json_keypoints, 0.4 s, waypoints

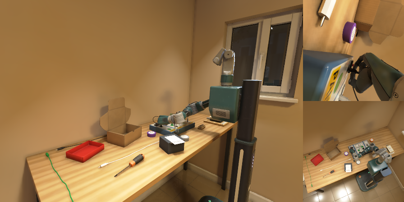R 488 144 64, 66 -60 -45, 68 74 2, 2, tips 18 35 106, 18 60 109, 6 45 62, -10 43 55, -22 42 50. Base. Camera -282 1063 453, 69 -71 -16, -72 -70 2
{"arm": {"points": [408.6, 215.6, 117.6, 480.8, 135.7, 63.6, 495.7, 152.0, 64.0], "thumb": [18.4, 35.5, 106.4], "index": [18.0, 59.9, 108.6], "middle": [6.4, 45.2, 62.4], "ring": [-10.0, 42.8, 55.5], "little": [-22.1, 42.0, 50.4]}, "base": [0.0, 0.0, 0.000]}

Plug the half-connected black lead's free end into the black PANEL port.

{"arm": {"points": [408.6, 214.7, 117.1, 479.0, 132.9, 62.9, 497.6, 153.2, 63.4], "thumb": [18.4, 32.5, 106.1], "index": [18.1, 62.9, 107.5], "middle": [6.4, 45.2, 62.3], "ring": [-10.7, 42.7, 55.6], "little": [-21.7, 42.1, 50.5]}}
